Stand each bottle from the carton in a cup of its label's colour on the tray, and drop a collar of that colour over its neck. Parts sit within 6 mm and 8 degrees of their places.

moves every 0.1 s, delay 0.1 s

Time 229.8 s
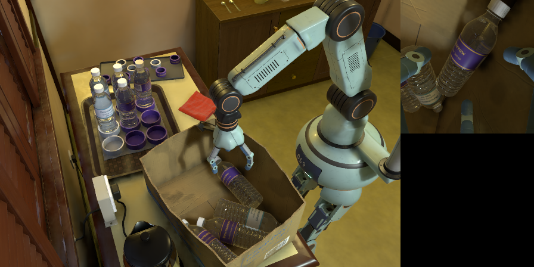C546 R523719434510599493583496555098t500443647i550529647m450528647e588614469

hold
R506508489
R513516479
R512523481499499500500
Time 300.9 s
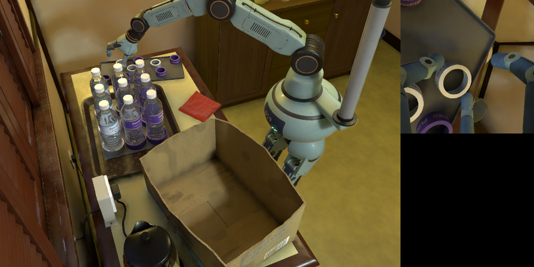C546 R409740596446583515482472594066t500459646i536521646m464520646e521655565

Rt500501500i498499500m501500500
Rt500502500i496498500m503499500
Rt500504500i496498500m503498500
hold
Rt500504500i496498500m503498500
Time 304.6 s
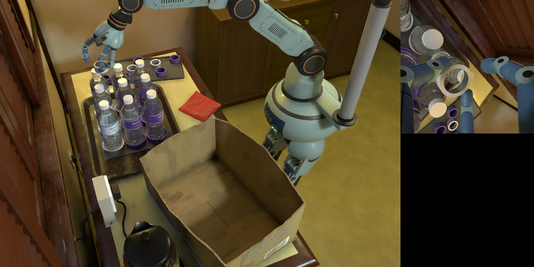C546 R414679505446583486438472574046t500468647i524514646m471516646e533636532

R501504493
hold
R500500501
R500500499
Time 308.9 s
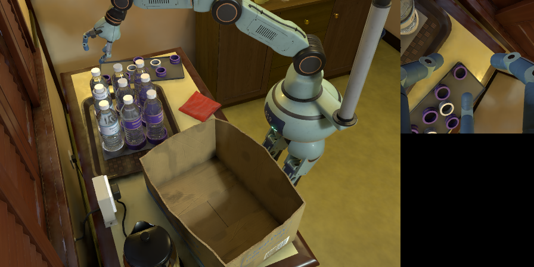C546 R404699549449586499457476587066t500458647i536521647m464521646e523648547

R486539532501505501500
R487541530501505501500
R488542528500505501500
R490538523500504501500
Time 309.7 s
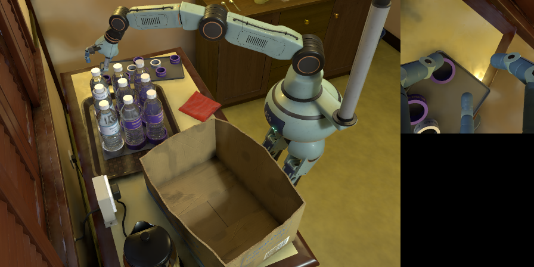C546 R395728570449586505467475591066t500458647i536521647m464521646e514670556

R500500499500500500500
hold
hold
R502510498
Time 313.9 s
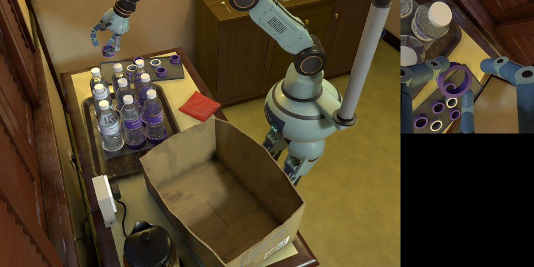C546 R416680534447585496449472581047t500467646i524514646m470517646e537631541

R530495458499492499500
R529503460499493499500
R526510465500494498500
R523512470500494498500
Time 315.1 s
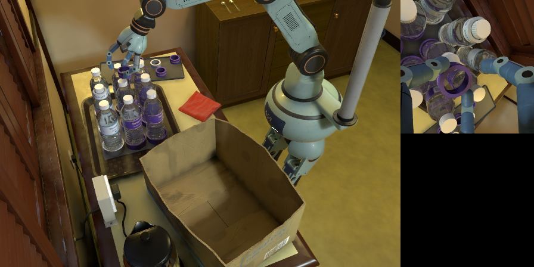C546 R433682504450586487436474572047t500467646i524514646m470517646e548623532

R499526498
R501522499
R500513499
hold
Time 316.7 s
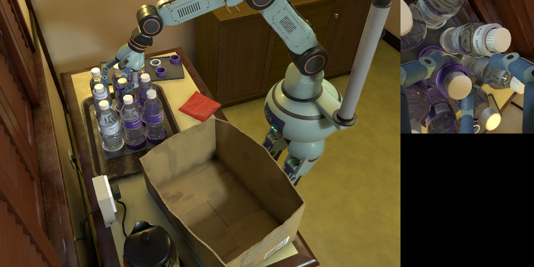C546 R431695500450586487436474572066t500458646i534520646m464521647e545625530

R507484504499502500500
R515469511499504501500
R520466524499506501500
R521473537500508500500
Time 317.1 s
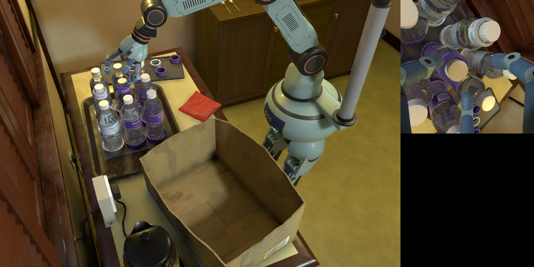C546 R435687503449585488439474575066t500458646i535521646m464521647e550622532

R520480546500509500500
R519488549500509500500
R519495552500509499500
R518501552501509499500
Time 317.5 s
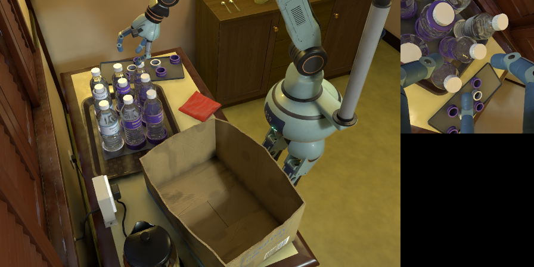C546 R443679524447585494450475583066t500458646i535521646m464521647e561614538

R515510551501510499500
R513517550501510499500
R509526547501510499500
R507532543501509499500
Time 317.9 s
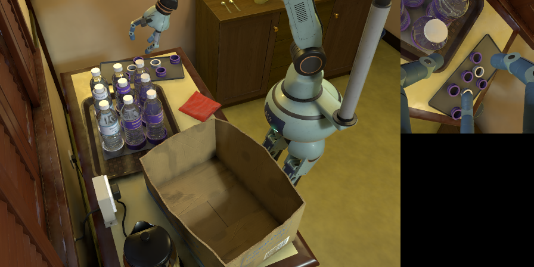C546 R450684547448585502462475589066t500458646i535521646m464521647e567611543

R505537540501509499500
R504539538501509500500
R505542537501508500500
R505542536501508500500
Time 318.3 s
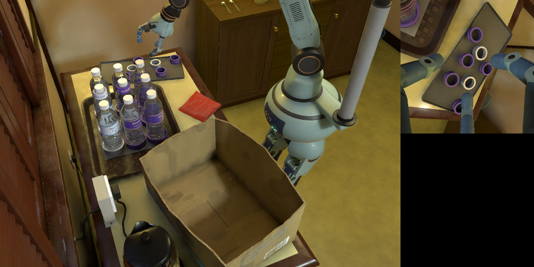C546 R451699563449586508472474593066t500458646i535521646m464521647e564612547

R504543534501508500500
R504543531500507500500
R504542527500506500500
R504536521500506500500
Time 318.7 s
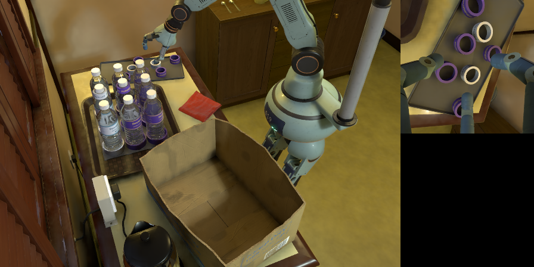C546 R454720579451586515484474595066t500458646i535521646m464521647e556616552

R502521511
R501506503
hold
hold
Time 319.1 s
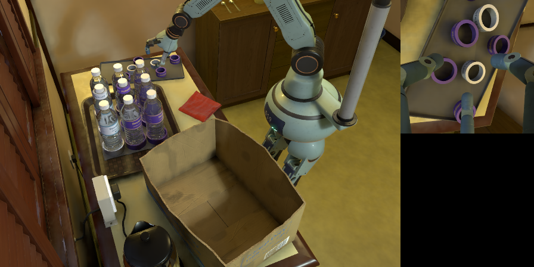C546 R455728583451586517488474596066t500458646i535521646m464521647e551620555

R500509499500498500500
R500519498500496500500
R500522498500497500500
R499520499
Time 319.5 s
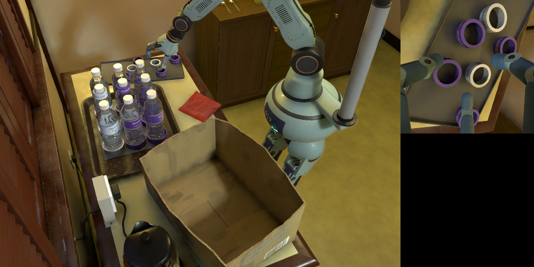C546 R455733583451586515484474595066t500458646i535521646m464521647e550621555

R500517500500499500500
R500514500
R500508500
hold
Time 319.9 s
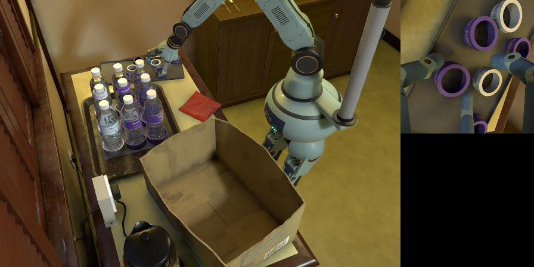C546 R455740583451586515483474595066t500458646i535521646m464521647e546624556

hold
Rt500506500i495497500m505497500
Rt500501500i499499500m502499500
Rt500502500i497498500m504498500
Rt500505500i496497500m504497500
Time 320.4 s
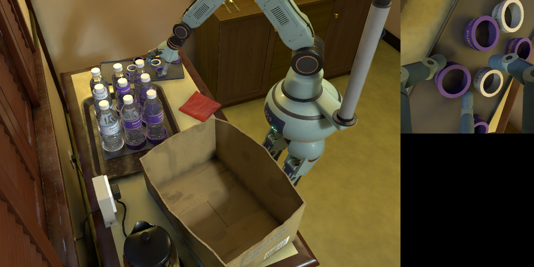C546 R455740583451586515483474595061t500461646i533519646m467519647e545624556

Rt500505500
Rt500505500i496498500m504497500
Rt500499500i496498500m501500500
Rt500502499i497499499m504498499
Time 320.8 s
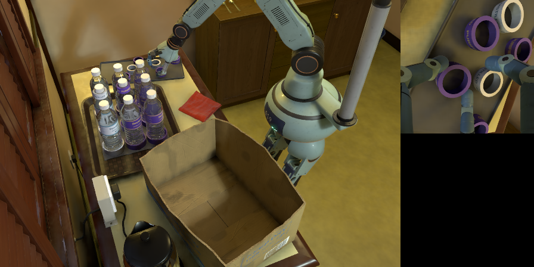C546 R455740583451586515483474595053t500465647i529517646m470517647e545624556

Rm503498499
Rt500504499i499499499
Rt500503500m502497499
hold
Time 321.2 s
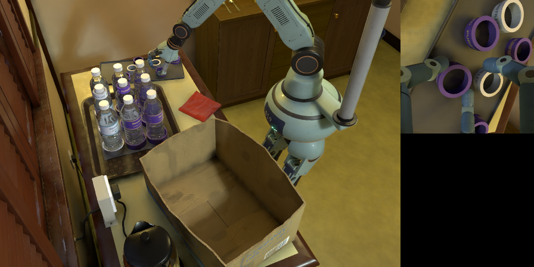C546 R455740583451586515483474595050t500465646i526516646m471518646e545624556

hold
R500486499
R499470498500499499500
R496460493499498498500
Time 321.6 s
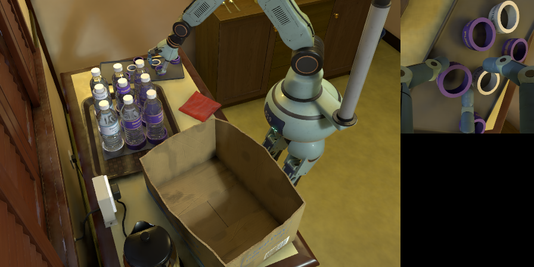C546 R454736582451586514483474595049t500466646i526515645m471517646e546623556

R491457487499497498500
R487457480499496498500
R485458476499495498500
R483460473499494498500
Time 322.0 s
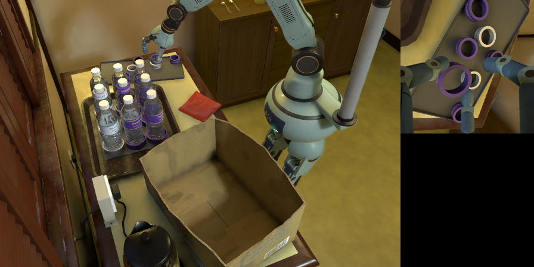C546 R450717576453587511477476594049t500466646i526515645m471517646e553618553

R482462472499493499500
R481462470499493500500
R481463468500493500500
R482465467500493501500
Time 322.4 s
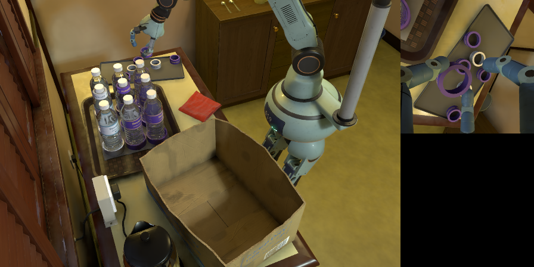C546 R444702565453588506469477592049t500466646i526515645m471517646e555617549

R482467466500492502500
R483467464500492502500
R485470463500492503500
R487476459500491503500
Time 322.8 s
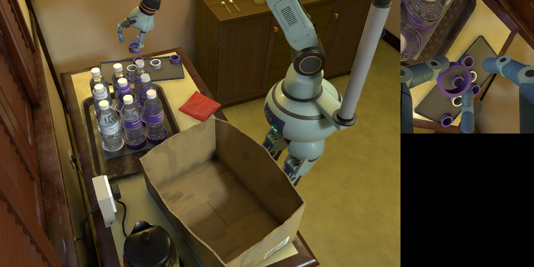C546 R435685547451587501458476588049t500466646i526515645m471517646e553618545

R490482456500491502500
R495494459500492502500
R499502464500492501500
R501503479
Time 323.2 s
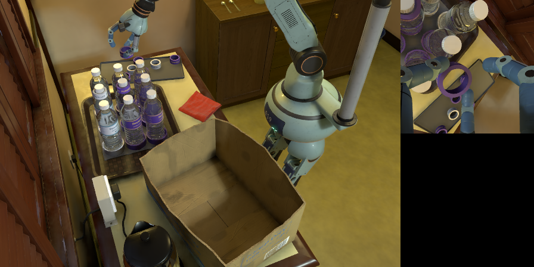C546 R432680529449586495448474581049t500466646i526515645m471517646e551620540

hold
R500501500
hold
hold
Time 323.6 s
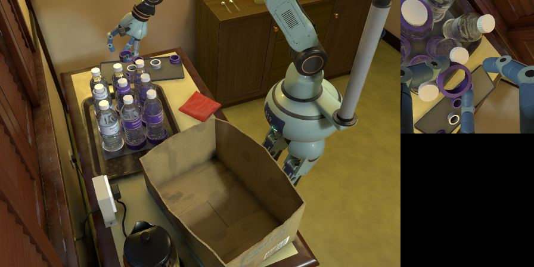C546 R432680525449586493446474580049t500466646i526515645m471517646e551620539

hold
R490503496499500500500
R480507493
R478514493499500499500
R484518494
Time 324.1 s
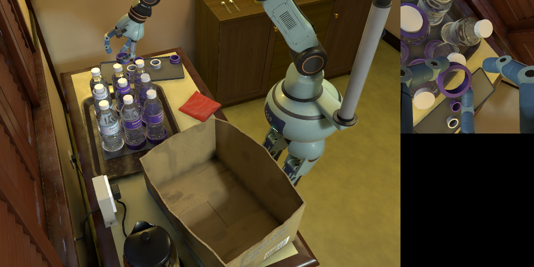C546 R428682523449586493446475580049t500466646i526515645m471517646e546623538

R492520497
R498521499
R500519500
R500517500
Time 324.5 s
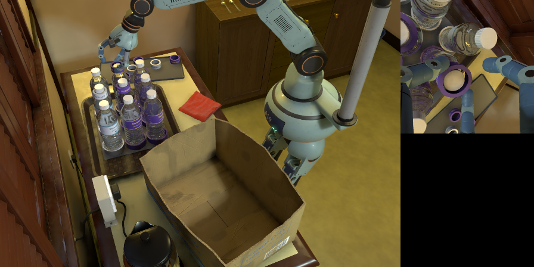C546 R423689522450586492446476580049t500466646i526515645m471517646e541627537

R500510500
hold
hold
Rm501498500
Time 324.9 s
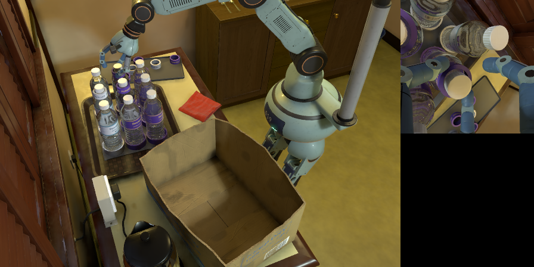C546 R423695522450586492446476580049t500466646i526515645m471517646e541628537

Rt500501500m500499500
Rt500499500i501501500m499501500
Rt500496500i503502500m497502500
Rt500494500i505503500m496502500
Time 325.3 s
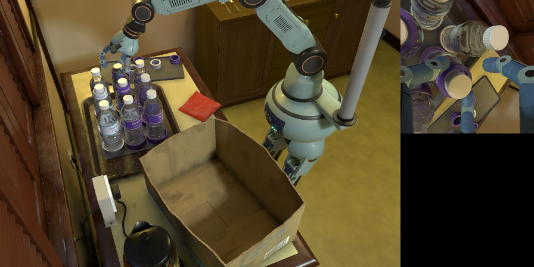C546 R423695522450586492446476580049t500466647i527515645m471518646e541628537

Rt500493500i507504501m494503500
Rt500496500i507504501
hold
hold
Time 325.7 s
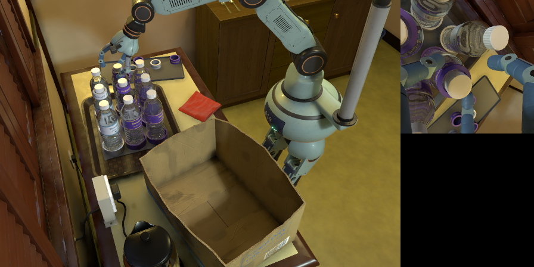C546 R423695522450586492446476580061t500460647i532518646m467520646e541628537

Rm499500500
hold
hold
R508502506501496497500
R515503514502493495500
